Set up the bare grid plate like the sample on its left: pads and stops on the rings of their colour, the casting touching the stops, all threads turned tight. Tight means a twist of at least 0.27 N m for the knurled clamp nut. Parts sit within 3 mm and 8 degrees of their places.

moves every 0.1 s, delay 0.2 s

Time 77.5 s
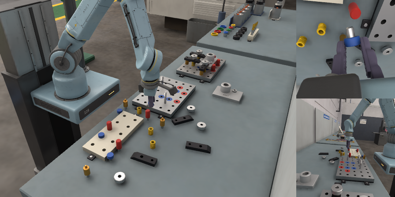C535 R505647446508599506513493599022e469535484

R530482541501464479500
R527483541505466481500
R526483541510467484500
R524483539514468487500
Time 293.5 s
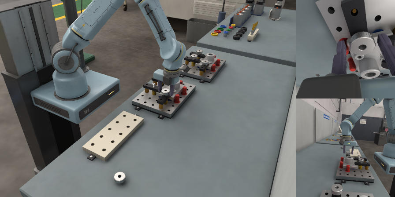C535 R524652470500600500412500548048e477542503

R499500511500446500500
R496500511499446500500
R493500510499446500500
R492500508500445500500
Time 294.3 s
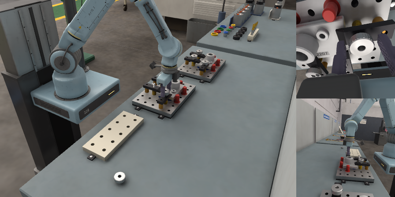C535 R521652479500600500462500408048e472536489

R489500497500445500500
R490500495500445500500
R491500493500446500500
R492500491500445500500
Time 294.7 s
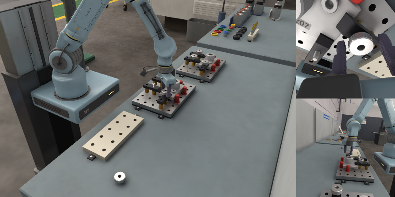C535 R516652479500600500544500410048e468534480

R495500490500445499500
R497501490500446499500
R499501489499446500500e496504480
R502500489499445500500e497505480
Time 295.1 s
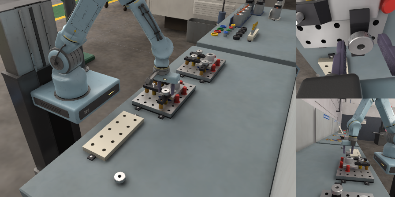C535 R513652475500600500596500472048e465534469

R504500489500445500500
R506500490500445500500
R508500492500447500500
R508500497500456500500
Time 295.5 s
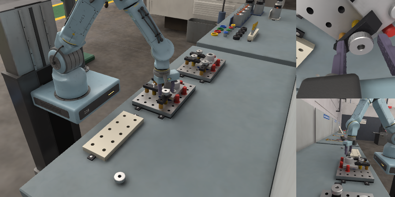C535 R513652471500600500590500544048e464536460

R507500500500468500500
R504500502500482500500
hold
hold
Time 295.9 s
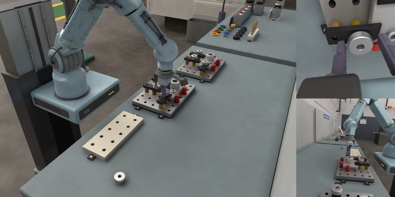C535 R517652469500600500534500594048e464540451

R500500500500500500460
R500500500500500500460
R500500500500500500460
R500500500500500500460
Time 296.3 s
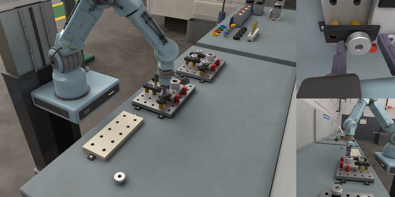C535 R517652469500600500529500596048e464540451

hold
hold
R499500498500502500500
R498500499499511500500
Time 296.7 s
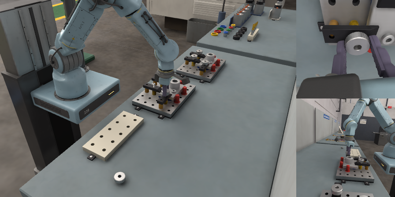C535 R517652469500600501528499596035e464541451

R497500501499523501500
R495500503500537501500
R494500505500549500500
R495500506500555500500
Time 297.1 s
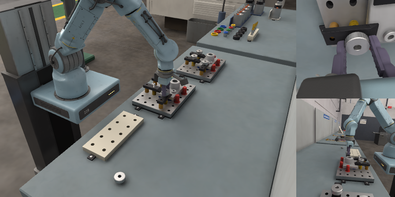C535 R517652470500600500544500590035e464540453

R497500508500555500500
R499500508500554500500
R501500509500555500500
R503500509500555500500
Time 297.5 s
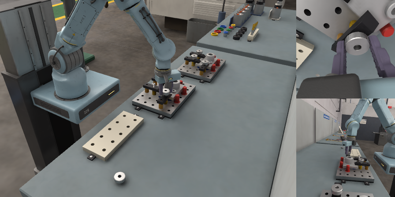C535 R514652472500600500595500531035e465536462

R504500508501555499500
R506500507501555499500e506499525
R508500506500555500500e507500525
R509500505500555500500e507502521
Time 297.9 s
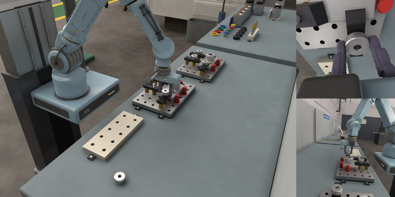C535 R514652476500600500587500450035e466535472

R510500503500555499500e507502520
R511500501500554499500e507503520
R511500499500555499500e507504519
R510500497500555499500e507505518
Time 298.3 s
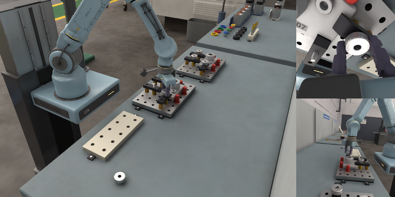C535 R517652478499600500531500405035e469535482

R510500495500554499500e507505518
R509500494500555499500e507506518
R507500492500555499500e507506517
R505500491500554499500
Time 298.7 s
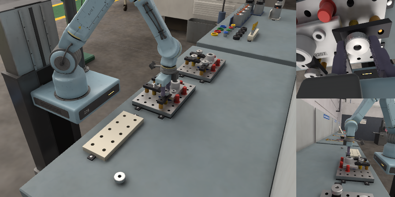C535 R521652477499600500441499419035e472537490

R504500490500554499500
R502500490500555499500
R500500490500556499500
R498501491500554499500
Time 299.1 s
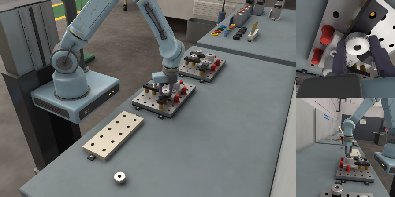C535 R523652474499600500401499489035e475540498

R496501492500554500500
R494501493500555500500
R493501494500555500500
R492501496500556500500
